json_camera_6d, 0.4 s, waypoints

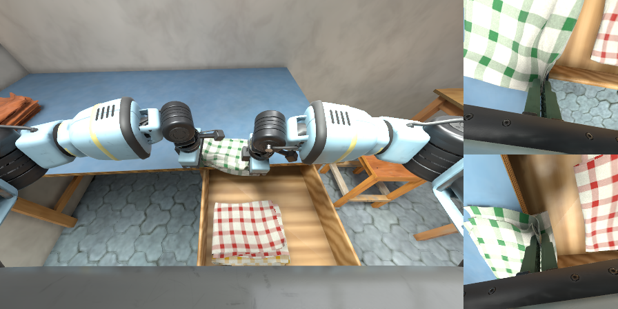R 66 41 526, -8 43 90, 0 90 -43, 4. L -106 28 532, 8 48 87, -5 88 -48, 4. Base. Head 0 52. Camera 1251, 0 -62 -78
{"right": {"position": [0.066, 0.041, 0.526], "rotation": [0.997, 0.035, 0.070, -0.001, 0.901, -0.433], "gripper": 0.004}, "left": {"position": [-0.106, 0.028, 0.532], "rotation": [0.996, 0.007, -0.093, -0.051, 0.876, -0.480], "gripper": 0.004}, "base": [0.000, 0.000, 0.000], "head": [-0.001, 0.902]}

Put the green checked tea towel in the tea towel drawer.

{"right": {"position": [0.068, 0.041, 0.515], "rotation": [0.995, 0.011, 0.102, 0.019, 0.960, -0.281], "gripper": 0.053}, "left": {"position": [-0.107, 0.031, 0.535], "rotation": [0.996, 0.014, -0.092, -0.058, 0.866, -0.497], "gripper": 0.006}, "base": [0.000, 0.000, 0.000], "head": [-0.003, 0.900]}
